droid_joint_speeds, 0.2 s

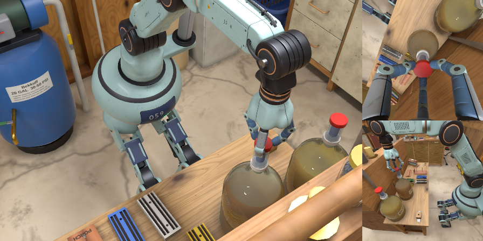R joints 2 23 56 0 90 -6, 550 -19 359, 0 0 -100, 100 7 0, 34, tips 0 -25 145, 22 13 146, -21 13 145. Torso joints 158. Base. Camera 939 -483 1094, -56 35 -75, 55 84 -1

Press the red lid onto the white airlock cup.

[0.02, 0.00, -0.01, 0.00, 0.01, -0.02, 0.87, 0.000, 0.000, 0.000, 0.000, 0.000, 0.000, 0.000, 0.000, 0.000, 0.000, 0.000, 0.000, 0.00]
